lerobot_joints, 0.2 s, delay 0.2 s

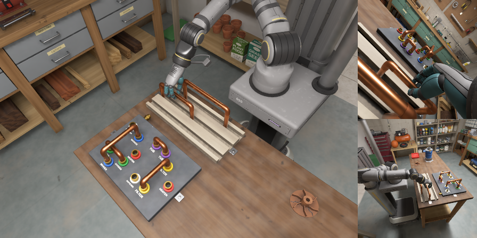R joints -54 -66 -84 133 -72 41 7, 362 -200 82, 1 0 -100, 100 1 1, 10, tips 14 27 105, 19 49 106, 4 49 107. Torso joints 535. Base. Camera 748 269 768, -38 -45 -81, -71 70 -6
{"j1.pos": -53.7, "j2.pos": -65.8, "j3.pos": -84.0, "j4.pos": 132.6, "j5.pos": -72.3, "j6.pos": 40.9, "j7.pos": 7.0, "grip.pos": 13, "thumb_x.pos": 13.7, "thumb_y.pos": 26.5, "thumb_z.pos": 105.3, "index_x.pos": 19.4, "index_y.pos": 49.2, "index_z.pos": 106.1, "middle_x.pos": 3.8, "middle_y.pos": 49.2, "middle_z.pos": 106.6, "t1.pos": 534.6, "forward.pos": 0.0, "left.pos": 0.0, "turn_left.pos": 0.0}

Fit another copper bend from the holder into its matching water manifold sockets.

{"j1.pos": -53.5, "j2.pos": -65.7, "j3.pos": -82.2, "j4.pos": 132.0, "j5.pos": -70.7, "j6.pos": 42.3, "j7.pos": 6.3, "grip.pos": 0, "thumb_x.pos": 13.7, "thumb_y.pos": 47.4, "thumb_z.pos": 97.4, "index_x.pos": 16.3, "index_y.pos": 39.5, "index_z.pos": 102.0, "middle_x.pos": 3.1, "middle_y.pos": 40.4, "middle_z.pos": 101.5, "t1.pos": 534.7, "forward.pos": 0.0, "left.pos": 0.0, "turn_left.pos": 0.0}
